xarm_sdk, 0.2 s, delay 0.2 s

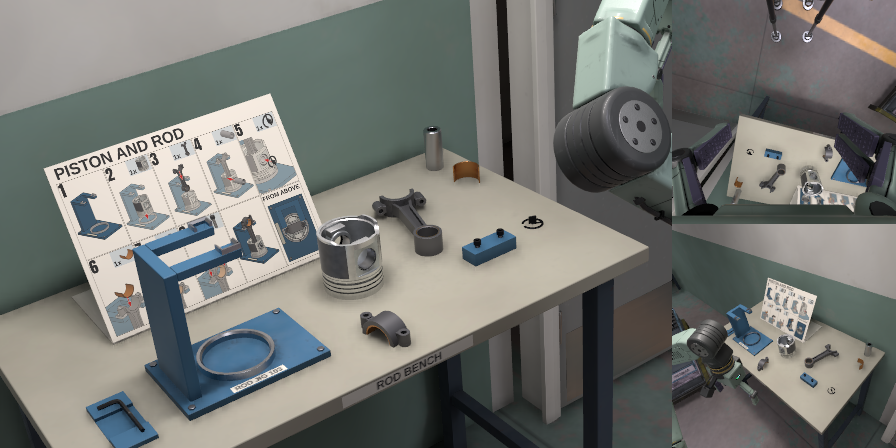R 492 -72 1143, 0 0 -100, 0 100 0, 120. Base. Camera -133 1181 1711, 63 -62 -47, -74 -67 -11
arm.set_servo_cartesian([492.3, -72.2, 1143.3, -180.0, 0.0, -180.0])
arm.set_gripper_position(850)
base.move(0.0, 0.0, 0.0)

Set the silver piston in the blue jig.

arm.set_servo_cartesian([500.0, -65.9, 1137.4, -179.3, 0.9, -175.9])
